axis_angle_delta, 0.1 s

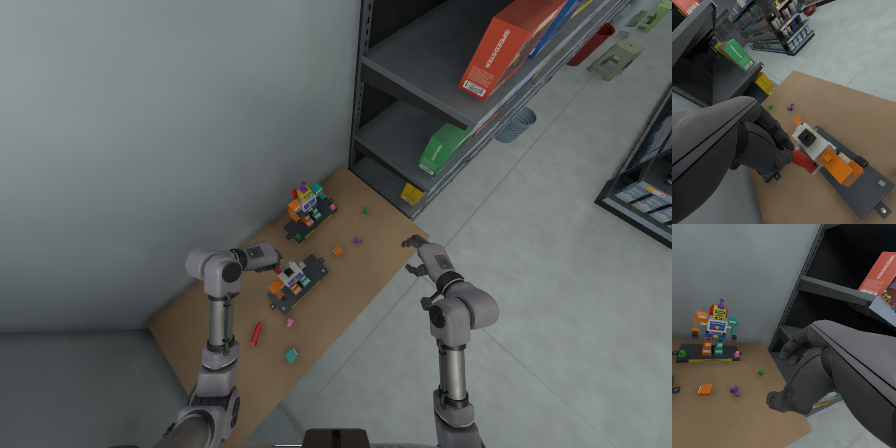R 404 -214 331, 31 29 -90, 94 7 34, 50, tips 15 15 124, 23 79 125, 5 79 125, -11 40 66, -27 37 60. L 386 203 266, 0 0 -100, -50 87 0, 0, tips 15 -41 123, 21 -52 125, 5 -50 124, -12 -41 59, -27 -39 54. Base. Head 0 66. Camera 219 0 980, 41 0 -91, 0 -100 0

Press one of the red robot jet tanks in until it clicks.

right gripper: 5.0; thumb: 0.0 0.0 0.0; index: 0.0 0.0 0.0; ring: 0.0 0.0 0.0; little: 0.0 0.0 0.0
left position: 0.1 0.1 -0.9; thumb: 0.0 -0.2 -0.1; index: 0.0 0.2 -0.1; middle: 0.0 0.0 0.0; ring: 0.0 -0.1 0.1; little: 0.0 0.0 0.0
base: 0.0 0.0 0.0
